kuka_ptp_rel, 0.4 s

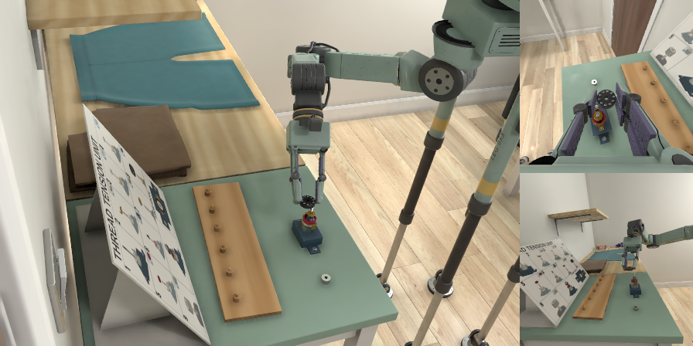R joints 48 73 -74 127 -89 62 -7, 632 266 133, 12 77 -63, 99 -15 0, 31. Torso joints 609. Camera 969 1082 885, -21 -75 -63, -98 20 9

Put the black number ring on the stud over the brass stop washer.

PTP_REL {A1 0.20, A2 -0.07, A3 -0.07, A4 0.26, A5 -0.05, A6 -0.01, A7 0.07}
GRIP(24.8)
